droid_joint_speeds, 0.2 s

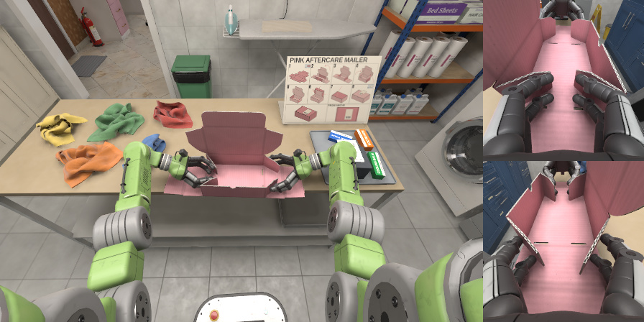R joints 21 10 56 15 104 -127 28, 551 -149 850, 3 88 -47, 100 -4 0, 121, tips 18 -71 146, 18 66 147, -18 53 146, -18 -56 146. L joints 13 13 52 18 104 -127 30, 558 95 858, -5 -88 -47, -100 6 0, 33, tips 19 25 146, 18 -23 146, -18 -24 146, -18 24 145. Torso joints 665. Base. Head -3 52. Camera 107 -4 1506, 62 -4 -78, -6 -100 0

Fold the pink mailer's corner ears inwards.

[0.00, 0.00, 0.00, 0.00, 0.00, 0.00, 0.00, 0.07, 0.000, 0.000, 0.000, 0.000, 0.000, 0.000, 0.000, 0.005, 0.003, 0.000, 0.000, 0.000, -0.15, -0.14, 0.09, 0.10, -0.06, 0.17, 0.02, 0.72, 0.000, 0.000, 0.000, 0.000, 0.000, 0.000, 0.000, 0.000, 0.000, 0.000, 0.000, 0.000, 0.000, 0.000, 0.000, 0.00, 0.00, 0.00]
